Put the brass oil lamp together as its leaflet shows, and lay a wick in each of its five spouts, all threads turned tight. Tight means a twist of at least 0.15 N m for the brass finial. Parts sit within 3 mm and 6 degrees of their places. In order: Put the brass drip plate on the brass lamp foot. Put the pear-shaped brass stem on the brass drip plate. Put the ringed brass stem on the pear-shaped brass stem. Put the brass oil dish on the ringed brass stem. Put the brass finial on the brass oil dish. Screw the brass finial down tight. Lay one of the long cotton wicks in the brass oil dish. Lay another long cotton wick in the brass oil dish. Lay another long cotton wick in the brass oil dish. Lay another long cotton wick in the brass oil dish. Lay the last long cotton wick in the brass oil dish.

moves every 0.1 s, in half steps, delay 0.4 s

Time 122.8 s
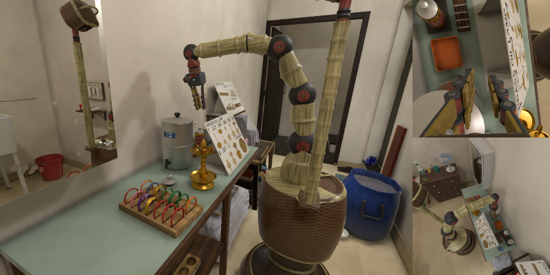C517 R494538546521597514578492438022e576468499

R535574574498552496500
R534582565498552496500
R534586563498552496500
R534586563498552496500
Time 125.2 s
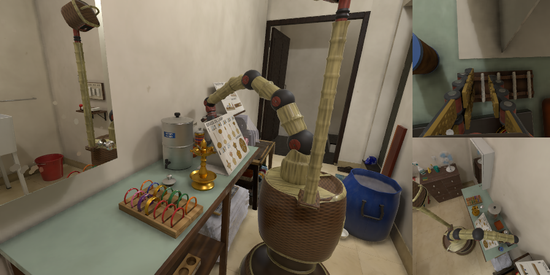C517 R520609607521594472457483412022e564500549

R498496493
hold
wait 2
R501500499500500500489
R500504497
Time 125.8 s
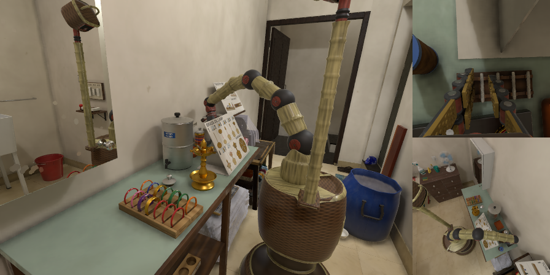C517 R520609606521594472457483412022e564500549

R501506496
R501504496
R501504496
R501504496
R500506494
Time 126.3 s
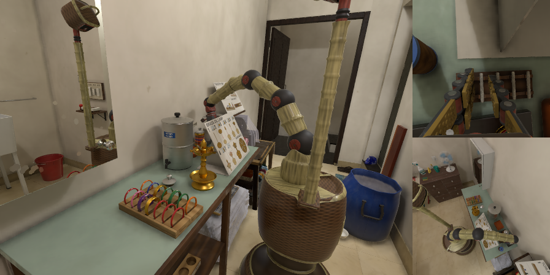C517 R520610606521594472457483412022e564501549

R498506496
R500506497
R500504497
hold
